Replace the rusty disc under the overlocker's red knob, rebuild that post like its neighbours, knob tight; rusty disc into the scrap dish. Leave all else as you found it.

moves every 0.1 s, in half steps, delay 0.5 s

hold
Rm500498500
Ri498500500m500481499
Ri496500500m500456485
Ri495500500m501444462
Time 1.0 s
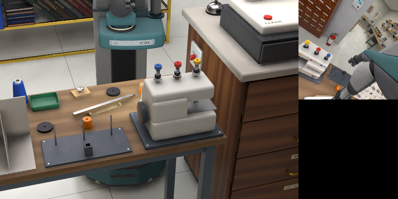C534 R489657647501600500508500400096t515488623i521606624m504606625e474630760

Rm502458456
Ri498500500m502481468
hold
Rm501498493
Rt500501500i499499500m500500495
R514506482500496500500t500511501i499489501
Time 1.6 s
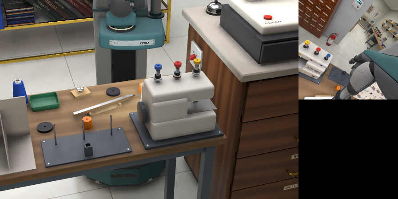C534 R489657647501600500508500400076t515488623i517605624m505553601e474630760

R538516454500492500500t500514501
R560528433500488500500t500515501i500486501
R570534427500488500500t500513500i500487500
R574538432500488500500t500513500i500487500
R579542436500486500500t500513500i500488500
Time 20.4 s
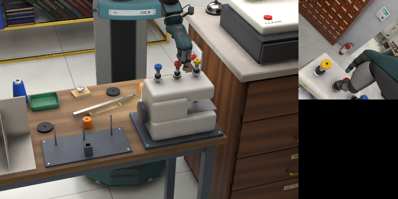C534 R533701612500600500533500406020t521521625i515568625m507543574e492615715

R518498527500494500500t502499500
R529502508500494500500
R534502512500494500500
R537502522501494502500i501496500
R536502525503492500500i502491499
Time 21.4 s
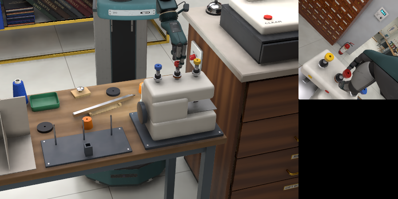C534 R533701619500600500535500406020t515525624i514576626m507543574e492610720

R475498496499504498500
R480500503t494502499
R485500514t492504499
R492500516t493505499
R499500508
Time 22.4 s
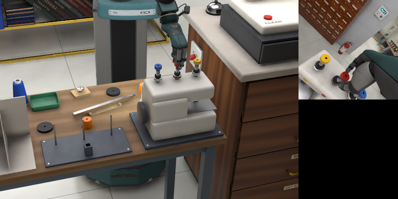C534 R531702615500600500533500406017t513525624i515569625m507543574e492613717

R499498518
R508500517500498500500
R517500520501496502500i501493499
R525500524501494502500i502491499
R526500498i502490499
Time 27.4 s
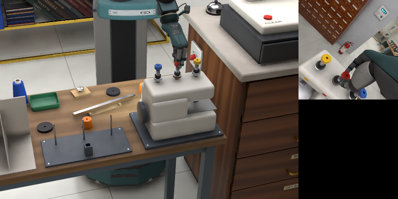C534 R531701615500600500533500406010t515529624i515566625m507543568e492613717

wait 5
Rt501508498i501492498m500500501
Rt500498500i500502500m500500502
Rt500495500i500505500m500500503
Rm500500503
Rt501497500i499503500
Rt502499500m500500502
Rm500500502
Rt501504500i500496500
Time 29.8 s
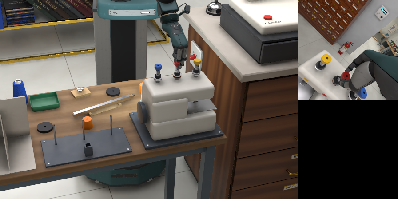C534 R531701615500600500533500406010t514530625i517565626m507544570e492613717

Rt496503500i503498500
Rt495500500i504501500
Rt495498500i504503500
Rt499496500i501505500
Rt506493500i494508500
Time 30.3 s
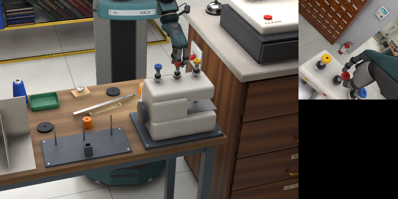C534 R531701615500600500533500406003t504534625i527561626m507544571e492613717

Rt514492500i487508500
Rt516493500i484506500
Rt512498499i489501499
Rt506506499i495493499
Rt502513498i500487498
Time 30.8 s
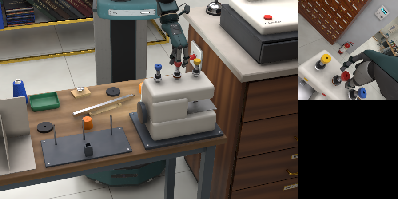C534 R531701615500600500533500406005t498533625i532562626m507544571e492613717

Rt501514497i502486497
Rt497512497i502487497
Ri503488497
Rt496512497i504487497
Rt496513497i505487497
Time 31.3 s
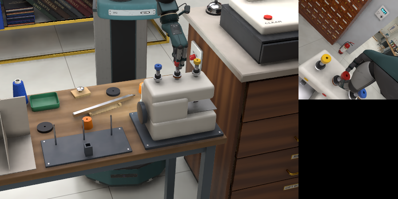C534 R531701615500600500533500406012t516529624i515567625m507544571e492613717

Rt497514497i505486496
Rt497516497i504486496
Rt499516498i503486496
Rt500516498i501486496
Rt502515498i499487497
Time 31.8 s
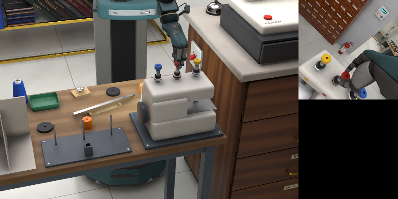C534 R531701615500600500533500406010t513530625i517565626m507544571e492613717

Rt496501500i503500500
Rt495498500i505503500
Rt497497500i504504500
Rt503494500i498507500
Rt511492500i490508500
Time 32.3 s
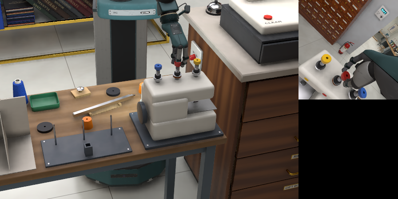C534 R531701615500600500533500406002t503535625i528560625m507544571e492613717

Rt516492500i484507500
Rt514495499i486503500
Rt508502499i492496500
Rt504510498i499489498
Rt501514497i501485497
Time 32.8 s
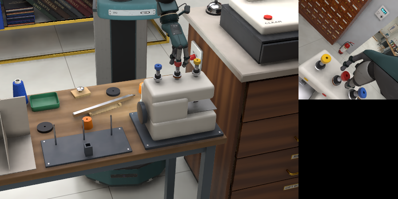C534 R531701615500600500533500406008t501532625i530565626m507544571e492613717

Rt498512497i502487497
hold
Rt496512498i503488497
Rt496513497i504487496
Rt496514497i505487496
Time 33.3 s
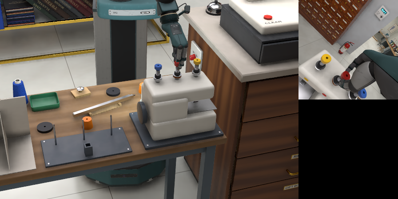C534 R531701615500600500533500406011t517529624i515566625m507544571e492613717

Rt497515497i505487496
Rt498515497i504486496
Rt499516498i502486497
Ri500486497
Rt497501500i503499500
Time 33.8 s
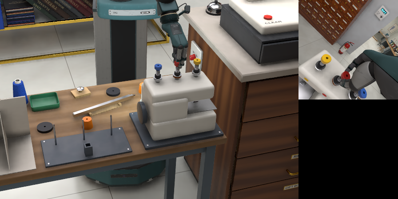C534 R531701615500600500533500406009t512530625i518565626m507544571e492613717

Rt496498500i504502500
Rt496497500i504504500
Rt500495500i500505500
Rt507494500i493507500
Rt514493500i487506500
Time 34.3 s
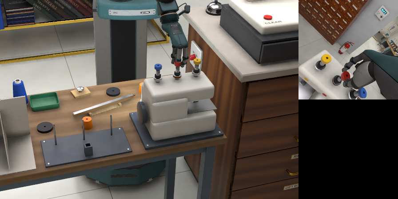C534 R531701615500600500533500406003t503534625i527561626m507544571e492613717

Rt515495500i487504500
Rt510500499i491499499
Rt504508499i497492499
R500500500t501514497i501486497
Rt498513497i502486497
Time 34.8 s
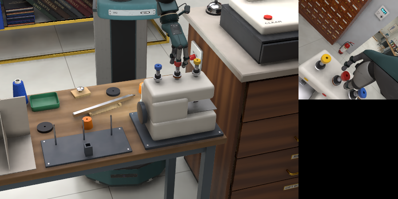C534 R531701615500600500533500406012t505529625i526568626m507544571e492613717

hold
Rt498512497
Rt498512497i502488497
hold
Rt498512497i503488497
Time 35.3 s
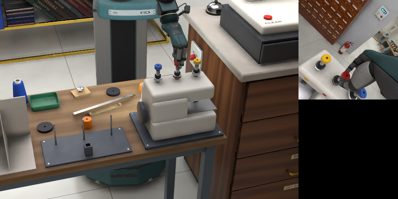C534 R531701615500600500533500406010t516530624i515565625m507544571e492613717

hold
Rt498513497i503488497
hold
Rt499500500i501500500
Rt499497500i500503500
Rt499495500i501505500
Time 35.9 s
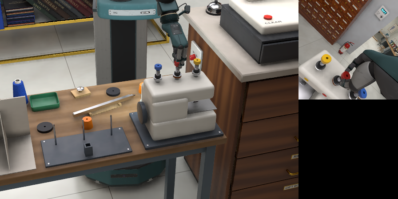C534 R531701615500600500533500406010t514530625i517565626m507544571e492613717

Ri500504500
Rt501497500i498503500
Rt504499500i496501500
Rt505500500i495501500
Rt504502500i497499500
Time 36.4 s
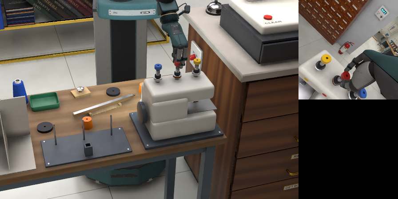C534 R531701615500600500533500406014t512527625i519568626m507544571e492613717

Rt502506499i499494499
Rt501512498i502487498
Rt500515497i502485497
Rt497512497i502488497
Ri502488497
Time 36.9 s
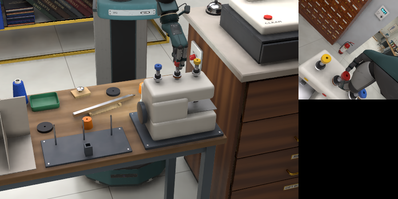C534 R531702615500600500533500406017t516525625i514571626m507544571e492613717

hold
hold
hold
hold
hold
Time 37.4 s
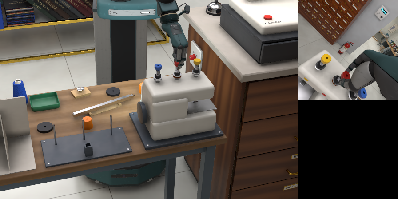C534 R531701615500600500533500406010t515530624i515565625m507544571e492613717

hold
hold
Rt501509498i501491498
Rt501502499i501499499
Rt500495500i500505500
Rt500495500i500505500
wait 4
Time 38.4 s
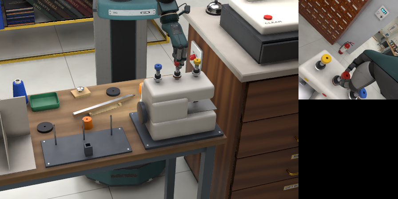C534 R531701615500600500533500406012t515529624i516567625m507544571e492613717

Rm500500501
Rt500499500m499499503
hold
Rt500498500m500500502
R500498500
Rt500505500i499495500
hold
Ri500495500
Ri500497500
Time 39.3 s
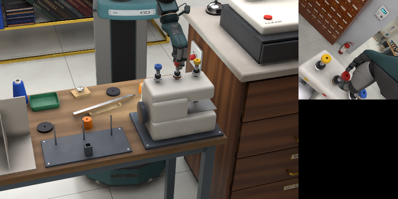C534 R531701615500600500533500406018t515524624i516570625m506543573e492613717

Rt500504499i501495499
Rt501508498i501491498m500500497
R500498500t501510497i502489497
R500494500m500500497
R500492500t501510498i502489497m500500497
Ri501489497m500500497
Rm500500497
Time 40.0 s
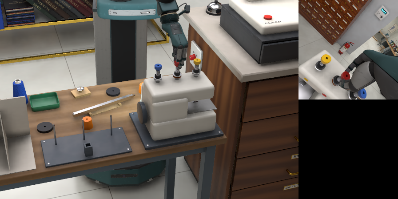C534 R531701615500600500533500406011t515529624i515566626m507544574e492613717

R500494500m500500497
hold
R498500501t501511497m500500497
hold
hold
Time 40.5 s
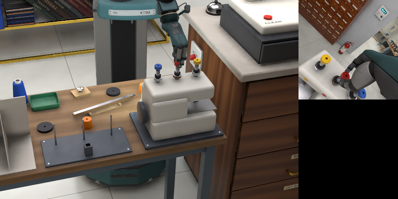C534 R531701615500600500533501406010t515529624i516565625m507544569e492613717

Rm500501498
hold
hold
hold
hold
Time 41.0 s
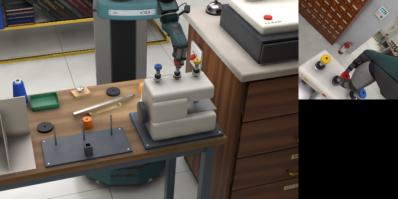C534 R531701615500600500533500406010t515529624i515564625m507544564e492613717

Rt500509498i501491498
Rt500504499i500496499
Rt500499500i500501500
Rt500497500i500503500
R500500500t500495500i500504500
Rt500494500i500505500m500499504
Rt500496500m500498507
Ri500502500m499498508
Rm499500506
R500502500m500500502
R500504500i500499500m500500502
Rm500500502
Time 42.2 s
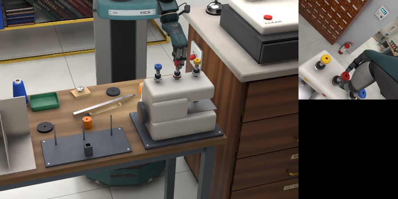C534 R531701615500600500533500406019t515524625i515570626m507544565e492613717

hold
R500500500m500501502
hold
Rt500504500i500495500
Rt500506500i500493500
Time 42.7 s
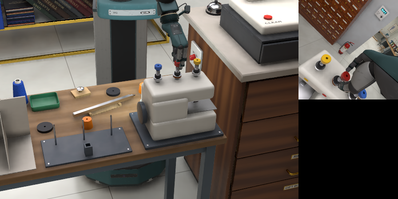C534 R531702615500600500533500406020t515523625i515572626m506543572e492613717

Ri500493500
Rt500505500i501493500
Rt500505500i500498500
Rt500503499i501494498
Rt500507498i501490497m500500497
Rt501510497i502487496
Rm500500497
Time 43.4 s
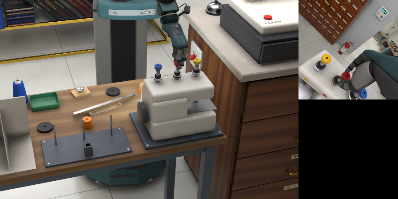C534 R531702615500600500533500406012t515527625i515566626m506544574e492613717

Rm500500497
Rm500500497
Rm500500497
hold
Rm500500497
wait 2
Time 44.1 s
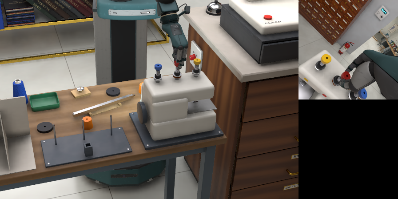C534 R531702615500600500533500406010t515529624i515564626m507544570e492613717

Rm500500497
hold
hold
Rm500501498
hold
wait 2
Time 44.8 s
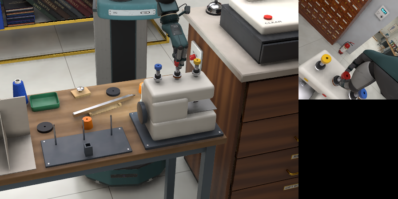C534 R531702615500600500533500406010t515529624i515564626m507544566e492613717

Rt501507498i501493498m500500501
Rt500497500i500503500m500500502
Rt500495500i500505500m500499503
Rm500499503
Rt501497500i499502500
Rt502499500m500500502
Rt502501500i500499500
Rt501505500i500495500m500500502
Rt500511498i501489498
